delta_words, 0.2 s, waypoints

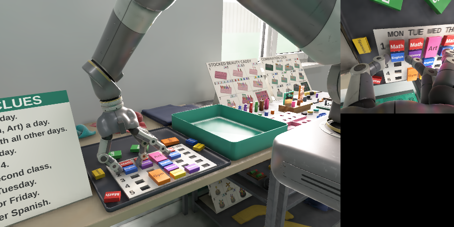R -137 343 630, 14 99 5, 89 -15 43, 40, tips 0 -32 176, 30 116 164, 0 31 178, -30 116 164. Base. Camera 387, -1 29 96, 100 3 0

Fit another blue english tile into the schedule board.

R right 0 tipaway 0 open 1t500500500i500505496m500500500r500505496 B500500500
